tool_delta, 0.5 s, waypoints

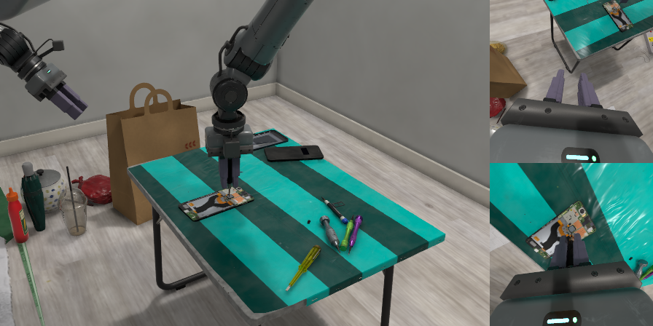R -32 584 1016, 0 100 0, 98 0 18, 13. L -403 500 1214, 69 72 -5, -7 0 -100, 29. Base. Camera 637, 0 47 88, 100 0 0

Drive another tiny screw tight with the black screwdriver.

R499500502500500503487 L500500500 B500500500
